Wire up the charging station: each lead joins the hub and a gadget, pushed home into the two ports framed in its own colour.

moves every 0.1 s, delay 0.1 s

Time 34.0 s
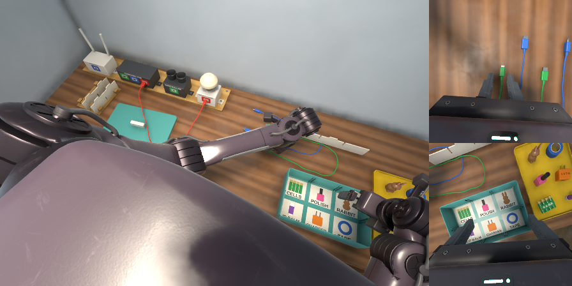C562 R602646279519594528582500443110e538619194 L548674343469594516545500589027e482610299 E534562

hold
hold
L497506504
L495512507
L496514505
L499514502
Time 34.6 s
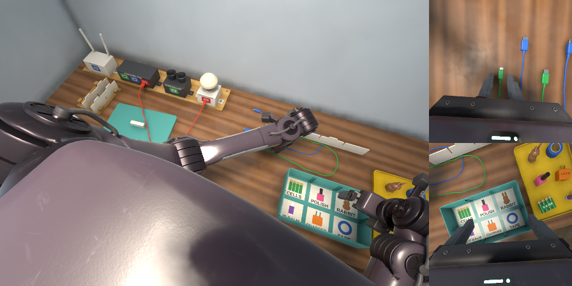C562 R602646279519594528582500443110e538619194 L547677345469594516545500589027e483610299 E534562

L499512500
L499509499
L499507499
L499506500
L499503500
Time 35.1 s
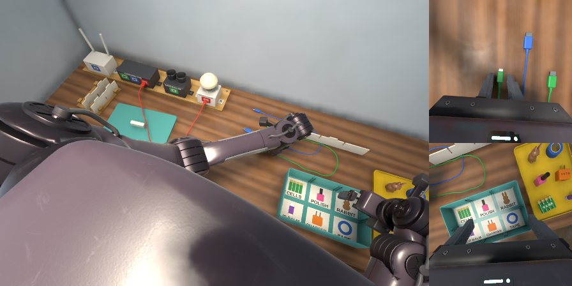C562 R602646279519594528582500443110e538619194 L547684345469594516545500589027e485610299 E534562

hold
L499501500499500499473
hold
L499501499500500500500
hold
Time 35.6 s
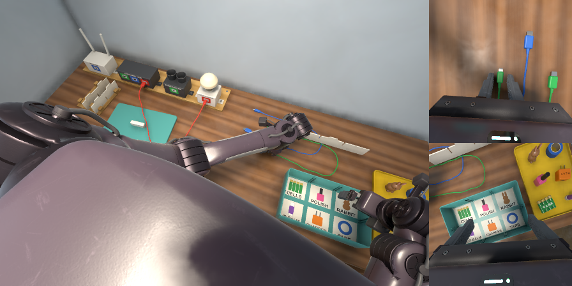C561 R602646279519594529582500443110e539619194 L547684345470594515545500589027e485610299 E534562

hold
hold
hold
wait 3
L497486500
L493470502500502500500
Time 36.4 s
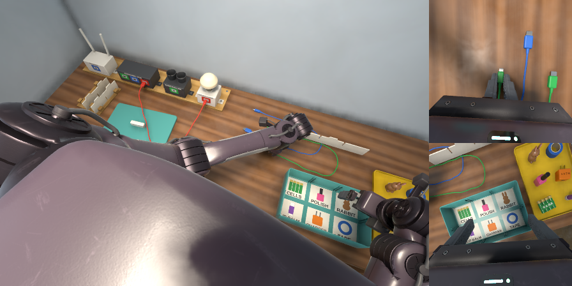C562 R602646279519594528582500443110e538619194 L547682345469594515545500589012e483610299 E534562

L482459508500507499500
L470456513499512499500
L458463519497518497500
L450475524495524496500e459513484
L446487526494526495500
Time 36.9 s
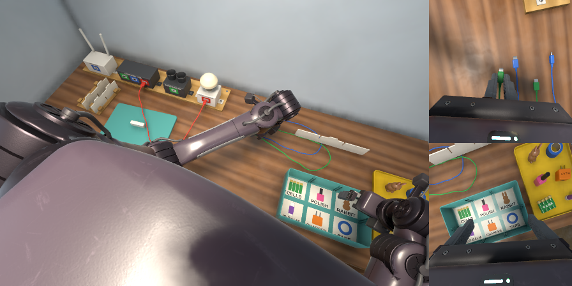C562 R602646279519594528582500443110e538619194 L533663352478596519564500577012e468614299 E534562

L444495527494526495500
L445498527495526496500
L445499527497526498500
L444500526500525500500
L444500526502525501500
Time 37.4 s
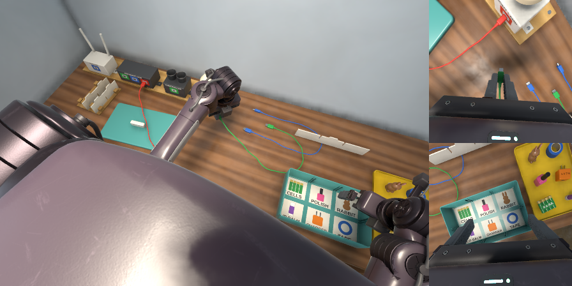C562 R602646279519594528582500443110e539619194 L499661369495598518595499531012e456620283 E534562

L445499527506526502500
L445499527508526501500
L444499527509526500500e490498503
L446501526508525500500e490497510
L446506525506522500500e488496518
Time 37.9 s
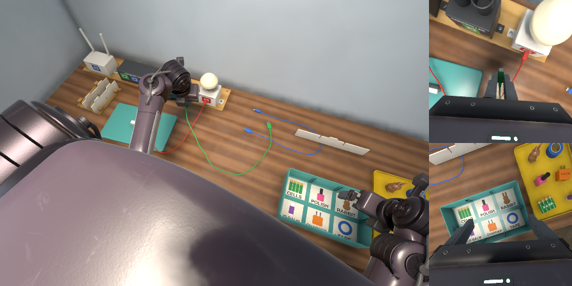C562 R602646279519594528582500443110e539619194 L472661383505595530599499487012e453620282 E534562

L451514524503517500500
L466522523501510500500
L482527521501504500500
L495520518
L503508516
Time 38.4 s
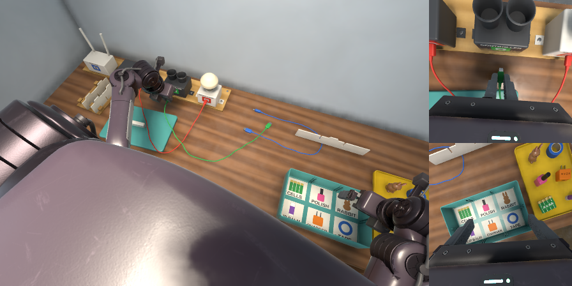C562 R602645279519594528582500443110e539619194 L454673397512594532594500465012e442615294 E534562

L505501512
L504499507
hold
L501499500
L500499499
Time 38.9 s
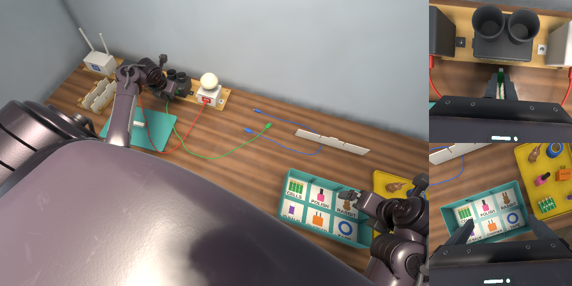C562 R602645279519594528582500443110e539619194 L455673401512594532594500465012e442614297 E534562

hold
hold
hold
L501498498
L502498498
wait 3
L501499503
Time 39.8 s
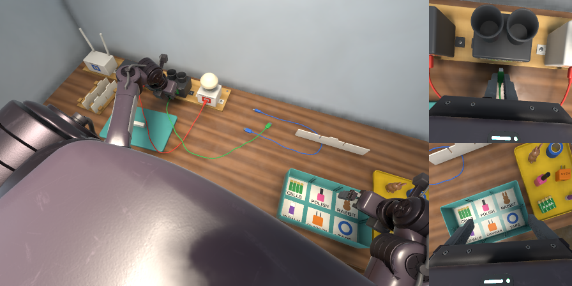C562 R602645279519594528582500443110e539619194 L455673401512594532594500465012e442614297 E534562

L501499507
L501498507
L502498505
L502499503
L502498504
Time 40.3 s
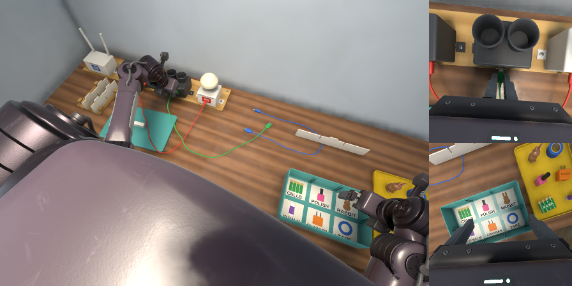C562 R602645279519594528582500443110e539619194 L456673404512594532594500465012e442613301 E534562

L503499505
L503499507
L504499509
L504499511
L504499510
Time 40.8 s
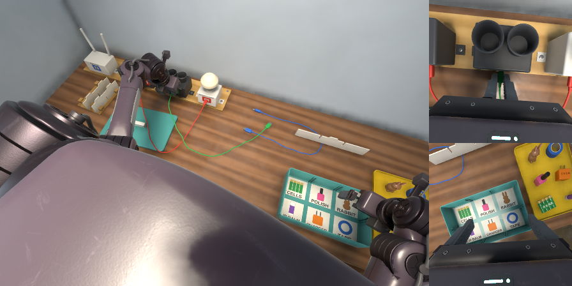C561 R602645280519594529582500443110e540619195 L457673407511594531594500465012e443612305 E534562

hold
hold
hold
L502499504
L500499501
